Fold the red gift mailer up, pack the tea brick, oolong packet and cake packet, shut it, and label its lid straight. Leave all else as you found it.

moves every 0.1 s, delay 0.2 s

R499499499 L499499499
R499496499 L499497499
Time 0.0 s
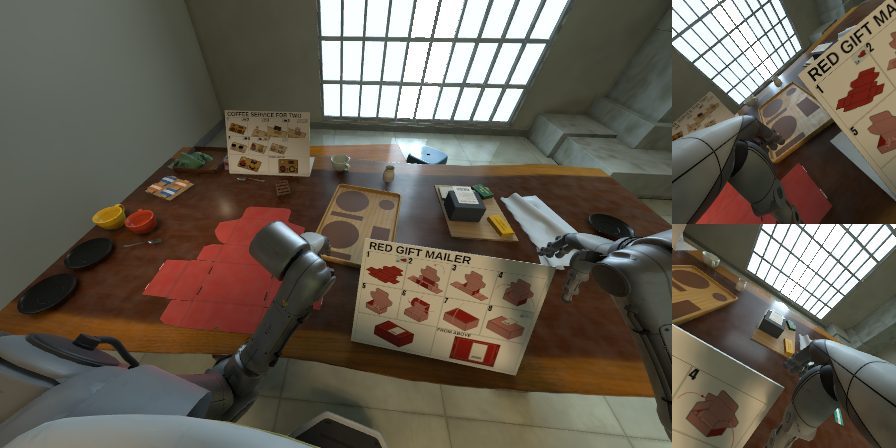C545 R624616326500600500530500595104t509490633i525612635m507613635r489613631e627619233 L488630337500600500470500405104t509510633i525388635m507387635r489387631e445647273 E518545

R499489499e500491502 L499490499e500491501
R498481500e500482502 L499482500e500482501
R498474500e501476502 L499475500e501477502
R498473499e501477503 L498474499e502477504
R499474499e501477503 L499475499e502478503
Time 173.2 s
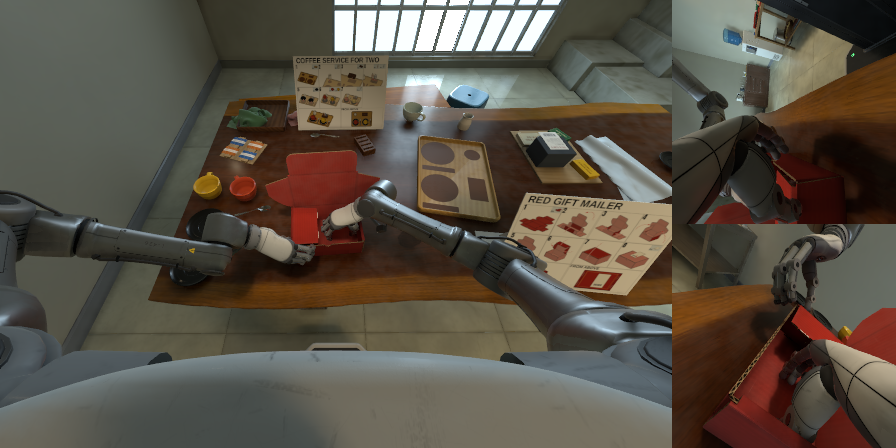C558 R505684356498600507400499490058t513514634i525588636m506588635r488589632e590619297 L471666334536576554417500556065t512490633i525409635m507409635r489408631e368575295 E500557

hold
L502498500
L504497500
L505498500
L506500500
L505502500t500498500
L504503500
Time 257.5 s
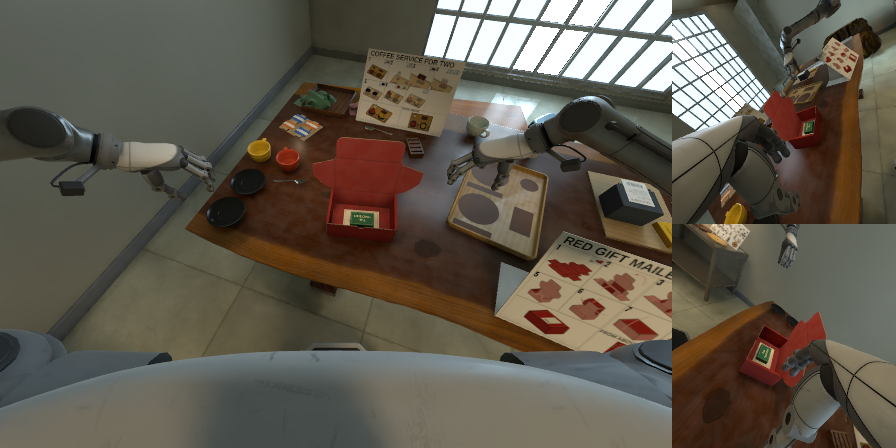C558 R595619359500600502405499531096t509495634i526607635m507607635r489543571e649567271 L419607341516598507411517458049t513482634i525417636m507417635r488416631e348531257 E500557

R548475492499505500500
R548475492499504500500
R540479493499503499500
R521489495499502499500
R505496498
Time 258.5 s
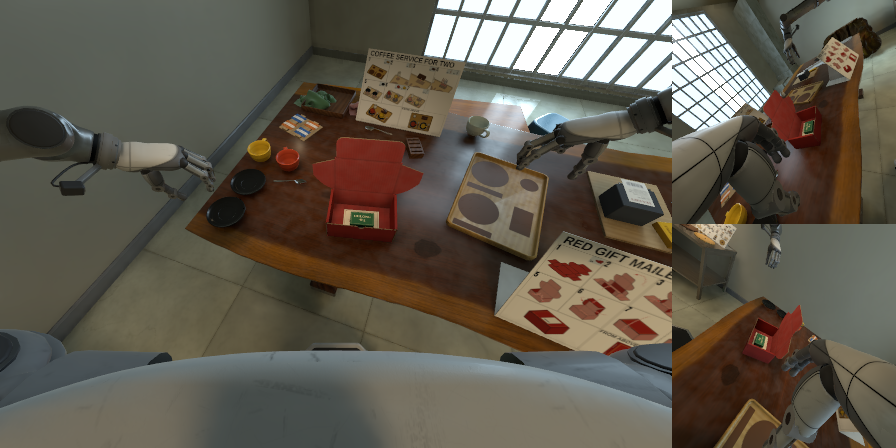C558 R626603354500600500408500540096t509495634i526607635m507607635r489543571e654552260 L419607341516599507411517458049t513482634i525417636m507417635r488416631e348531257 E500557

hold
R499499498
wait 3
B499498500
B498493501
B497488503
B495482504
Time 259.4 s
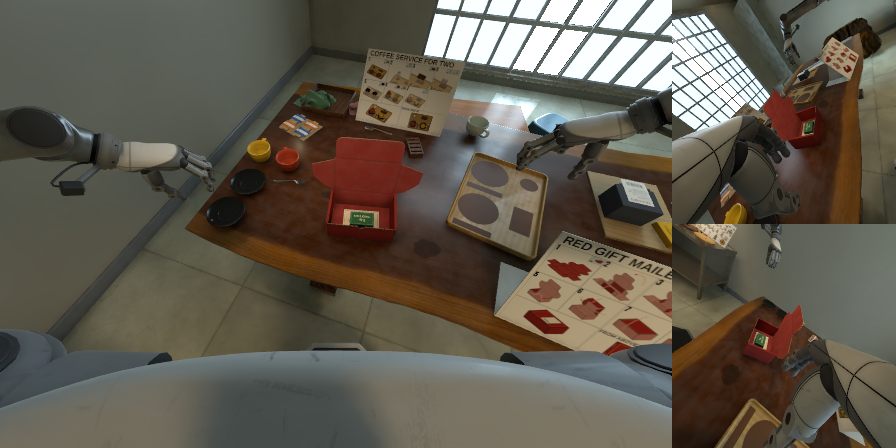C558 R626603354500600500408500540096t509495634i526607635m507607635r489543571e654551260 L419608341516598507411517458049t513482634i525417636m507417635r488416631e348531257 E500557

B493476504
B491470505
B490466507
B489461508
B487456508
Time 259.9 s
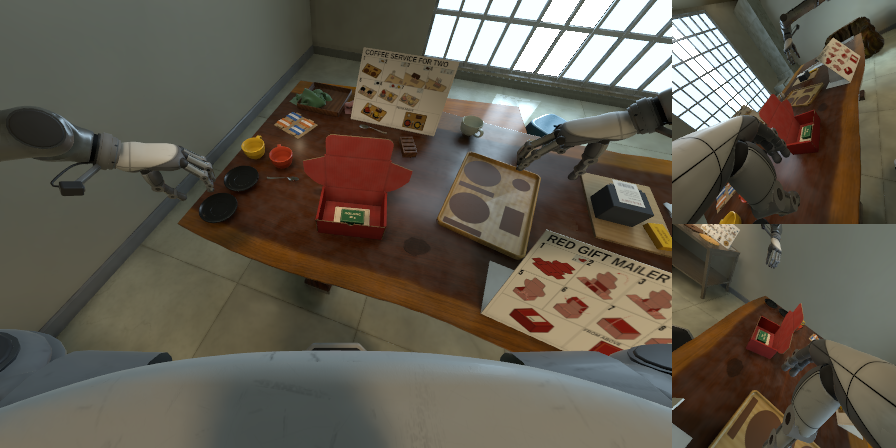C558 R626603354500600500408500540096t509495634i526607635m507607635r489543571e652551260 L419608341516598507411517458049t513482634i525417636m507417635r488416631e347531258 E500557

B486451509
B485447510
B484444511
B483440511
B482437512
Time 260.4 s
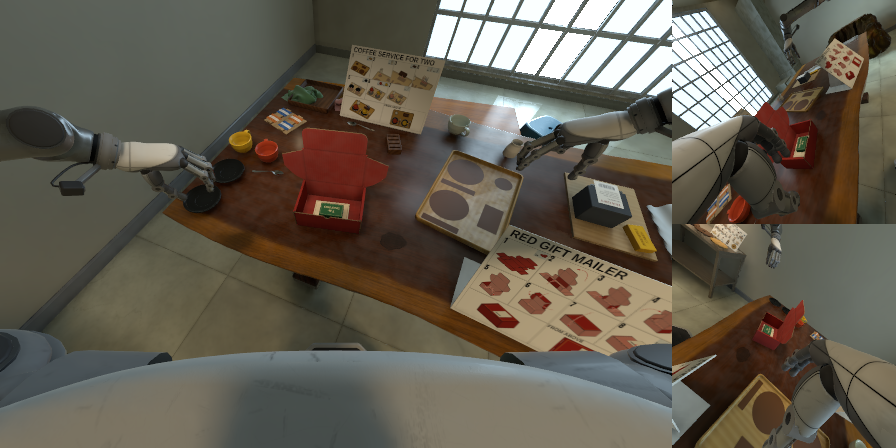C558 R626603354500600500408500540096t509495634i526607635m507607635r489543571e654551260 L419608341516598507411517458049t513482634i525417636m507417635r488416631e349531257 E500557

B481434513
B480432513
B480430513
B480429513
B480428514
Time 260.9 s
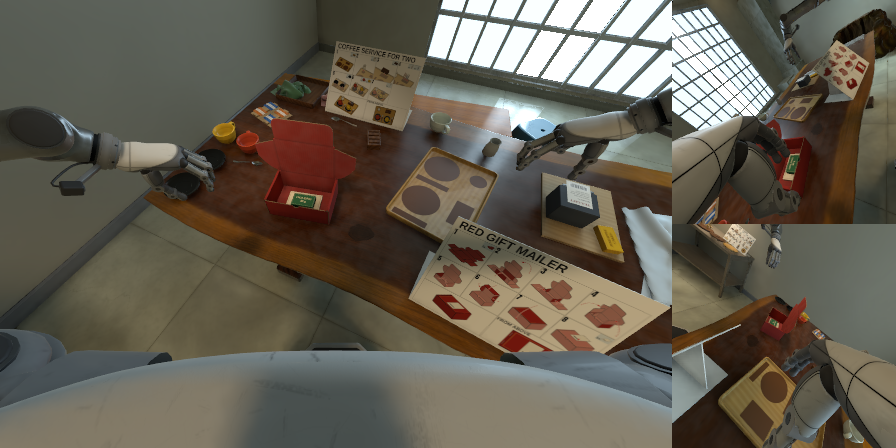C558 R626603354500600500408500540096t509495634i526607635m507607635r489543571e650551260 L419608341516598507411517458049t513482634i525417636m507417635r488416631e345531259 E500557

B480428514
B479427514
B479428514
B480430513
B481431513
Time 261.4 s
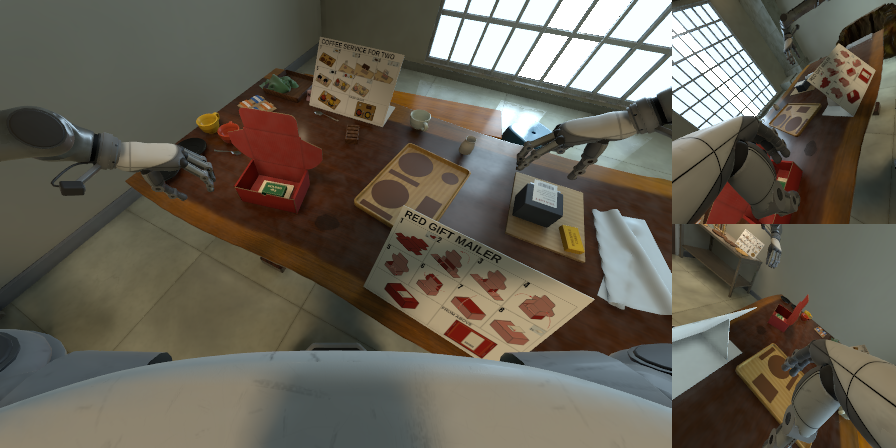C558 R626603354500600500408500540096t509495634i526607635m507607635r489543571e650551260 L419608341516599507411517458049t513482634i525417636m507417635r488416631e345531259 E500557

B481432513
B481435513
B482437512
R499499498500500500500 B483441511
B484444510
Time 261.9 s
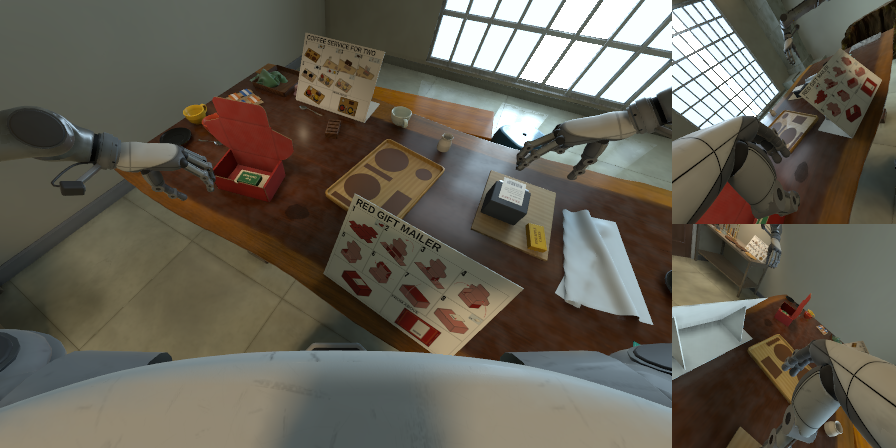C558 R626604354500600500408500540096t509495634i526607635m507607635r489543571e650551260 L418607341516599507411517458049t513482634i525417636m507417635r488416631e345531259 E500557

B485449510
B486452509
B488457508
B489462507
B490467507
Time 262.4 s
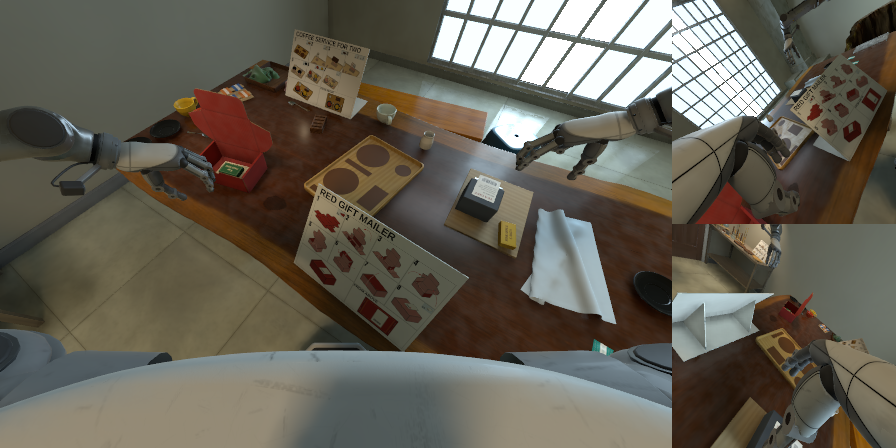C558 R626604354500600500408500539096t509495634i526607635m507607635r489543571e651552261 L418607341516599507411517458049t513482634i525417636m507417635r488416631e346531258 E500557

B492472506
B494477504
B495483503
B497489502
R498498499 B498495501
